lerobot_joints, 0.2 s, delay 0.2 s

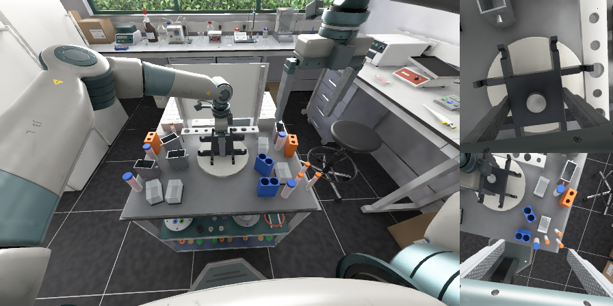R joints 127 51 -97 120 -59 98 -111, 457 -256 364, 0 0 -100, 0 -100 0, 128. L joints 102 5 -114 81 -74 70 -24, 636 -47 94, 0 0 -100, 100 -9 0, 102. Torso joints 726. Base. Camera 137 -13 599, 66 -9 -75, -14 -99 0
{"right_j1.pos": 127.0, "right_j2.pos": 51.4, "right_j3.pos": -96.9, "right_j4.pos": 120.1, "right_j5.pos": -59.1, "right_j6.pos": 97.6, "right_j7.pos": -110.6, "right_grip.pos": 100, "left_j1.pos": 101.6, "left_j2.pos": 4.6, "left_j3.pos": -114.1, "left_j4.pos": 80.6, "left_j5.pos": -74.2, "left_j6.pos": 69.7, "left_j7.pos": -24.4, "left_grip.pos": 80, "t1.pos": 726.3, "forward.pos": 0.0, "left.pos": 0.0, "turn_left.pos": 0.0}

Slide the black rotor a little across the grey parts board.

{"right_j1.pos": 127.1, "right_j2.pos": 51.5, "right_j3.pos": -96.9, "right_j4.pos": 120.3, "right_j5.pos": -59.2, "right_j6.pos": 97.5, "right_j7.pos": -110.5, "right_grip.pos": 100, "left_j1.pos": 102.6, "left_j2.pos": 5.1, "left_j3.pos": -114.0, "left_j4.pos": 84.6, "left_j5.pos": -74.6, "left_j6.pos": 69.1, "left_j7.pos": -21.3, "left_grip.pos": 72, "t1.pos": 726.8, "forward.pos": 0.1, "left.pos": 0.0, "turn_left.pos": 0.0}
